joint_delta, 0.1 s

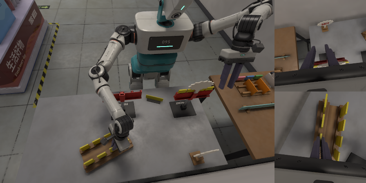R joints 81 32 -75 57 -117 94 92, 628 -347 880, 10 -24 -97, -93 -36 -1, 5. L joints 148 40 -117 101 -66 81 -127, 489 199 1175, 42 0 -91, 0 -100 0, 35. Torso joints 330. Base. Camera 807 -293 1676, -54 13 -83, 14 99 6

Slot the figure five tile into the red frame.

R525531517549516533514495 B500500500
